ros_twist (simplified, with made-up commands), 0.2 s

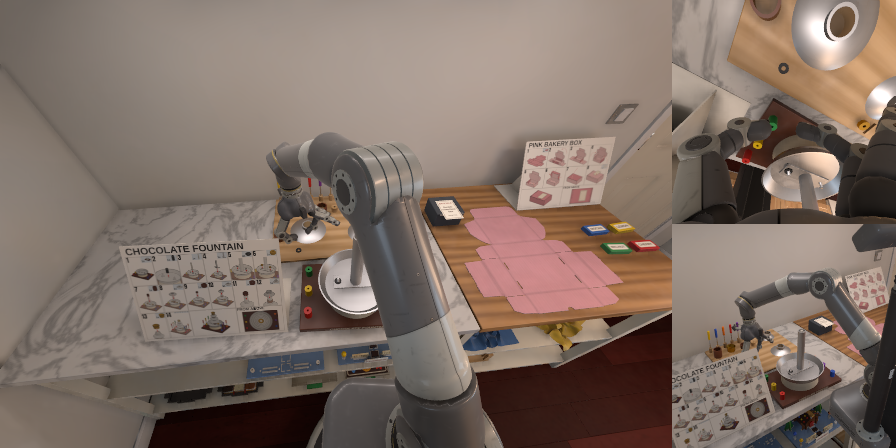R 590 301 144, -6 -7 -100, 59 -81 2, 29, tips 0 -28 158, 30 125 157, 0 25 160, -30 125 157. Base. Camera 21 160 782, 70 3 -71, 4 -100 0

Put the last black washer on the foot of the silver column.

twist: {linear: {x: 0.059, y: 0.045, z: -0.088}, angular: {x: -0.06, y: 0.10, z: -0.89}}
gripper: {position: 0.030}
thumb: {thumb_x: 0.000, thumb_y: 0.000, thumb_z: 0.000}
index: {index_x: 0.000, index_y: 0.000, index_z: 0.000}
middle: {middle_x: 0.000, middle_y: 0.000, middle_z: 0.000}
ring: {ring_x: 0.000, ring_y: 0.000, ring_z: 0.000}
cmd_vel: {linear: {x: 0.000, y: 0.000}, angular: {z: 0.00}}
